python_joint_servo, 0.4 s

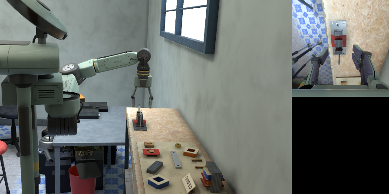R joints -87 108 71 96 -111 -106 87, 616 278 118, 0 0 -100, 98 -21 0, 70. Torso joints 561. Base. Camera 201 -1258 531, 27 94 -23, 96 -26 5
arm.servo_j([-1.521, 1.890, 1.240, 1.681, -1.937, -1.844, 1.517])
arm.gripper.move(0.070)
torso.move(0.561)
base.move(0.000, 0.000, 0.000)

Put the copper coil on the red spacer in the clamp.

arm.servo_j([-1.401, 1.954, 1.196, 1.704, -2.016, -1.858, 1.424])
